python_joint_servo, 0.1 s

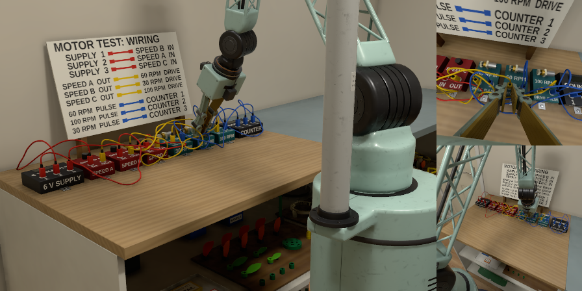R joints 15 32 133 -26 -18 12, 734 -144 68, 53 0 -85, 0 -100 0, 12. Torso joints 46. Camera -522 988 489, 69 -67 -27, -70 -71 -2
arm.servo_j([0.266, 0.563, 2.328, -0.455, -0.321, 0.208])
arm.gripper.move(0.012)
torso.move(0.046)

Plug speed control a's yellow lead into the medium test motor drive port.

arm.servo_j([0.265, 0.562, 2.327, -0.451, -0.316, 0.207])
arm.gripper.move(0.030)
